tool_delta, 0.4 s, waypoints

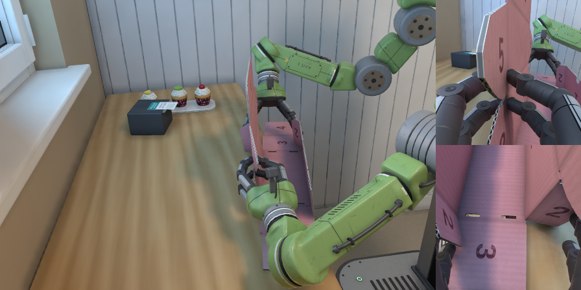R 119 486 982, -2 73 -68, -100 0 3, 126, tips 18 -76 146, 18 76 146, -18 74 147, -18 -74 147. L 54 427 710, -17 -10 98, 98 -4 17, 0, tips 19 3 144, 18 -10 145, -18 -9 145, -18 5 145. Base. Camera 1326, -3 46 89, 100 6 0

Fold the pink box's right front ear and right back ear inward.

R500499502501500500493t500501500i500497501m500500500r500500500 L498500501501500501500t499478486i500535477m500534476r500466475 B500500500
